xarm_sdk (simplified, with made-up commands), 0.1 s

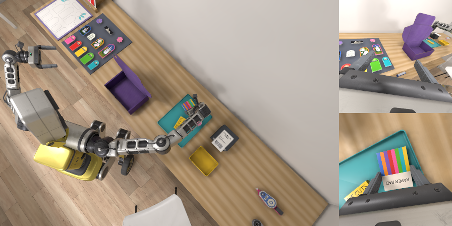R 440 -598 19, 24 29 -93, 76 -65 0, 76. L 439 267 215, 48 -82 -31, -87 -50 0, 110. Base. Camera 93 -560 1130, 24 8 -97, 31 -95 0
right.set_servo_cartesian([440.1, -598.2, 19.1, -179.8, -22.3, 49.7])
right.set_gripper_position(584)
left.set_servo_cartesian([439.4, 266.8, 215.2, -179.9, -72.1, -60.1])
left.set_gripper_position(850)
base.move(0.0, 0.0, 0.0)

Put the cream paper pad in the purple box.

right.set_servo_cartesian([439.8, -594.1, 33.1, -179.7, -22.3, 49.6])
right.set_gripper_position(553)
